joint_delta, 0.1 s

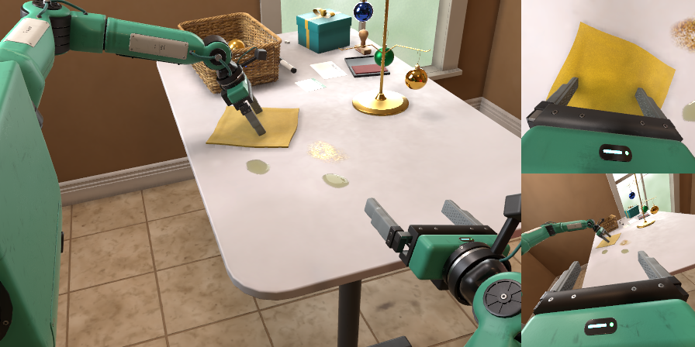R joints 42 31 -33 98 117 -59 138, 604 -48 945, 3 100 -7, 97 -4 -26, 110. L joints 105 85 -122 90 -84 47 -11, 571 621 768, 43 -9 -90, -22 -98 0, 110. Torso joints 503. Camera 282 -520 1373, 20 81 -55, 96 -28 -7

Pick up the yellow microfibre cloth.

R501500500500500500501500 L502518501571412512646501
